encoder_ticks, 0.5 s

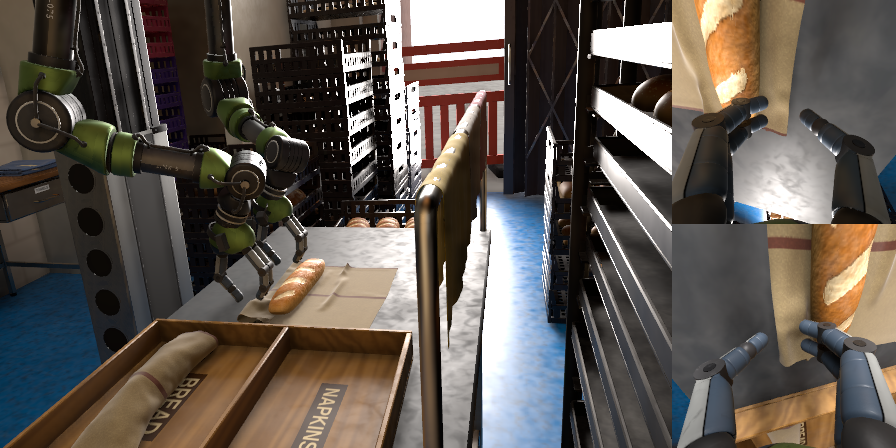R joints -24 -25 99 11 -100 24, 236 -141 38, 20 0 -98, 98 0 20, 35, tips 0 -26 146, 12 25 147, -12 26 146. L joints -42 -17 94 19 -98 41, 239 54 39, 19 0 -98, -98 0 -19, 35, tips 0 26 146, 12 -26 147, -12 -25 147. Torso joints 836. Base. Camera 717 -1063 470, -29 91 -29, 96 28 -8
1773,1768,3172,2176,908,2317,35,0,-26,146,12,25,147,-12,26,146,1570,1850,3117,2266,931,2516,35,0,26,146,12,-26,147,-12,-25,147,836,0,0,2048

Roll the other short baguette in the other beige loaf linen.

1804,1824,3088,2189,856,2289,35,0,-26,146,12,25,147,-12,26,146,1614,1898,3032,2295,890,2471,35,0,26,146,12,-26,147,-12,-25,147,836,0,0,2048
